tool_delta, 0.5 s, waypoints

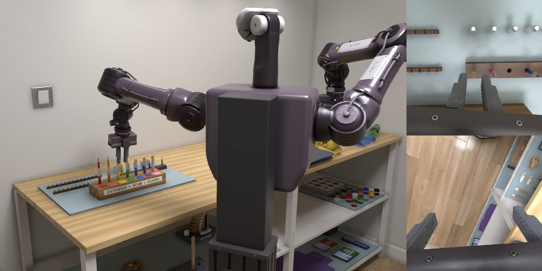R 486 342 1501, 0 100 0, -92 0 39, 110. L -346 532 1679, -8 99 12, 83 0 55, 20. Base. Camera 621, 0 24 97, 100 0 0

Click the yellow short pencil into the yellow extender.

R499500501 L494501546 B500500500
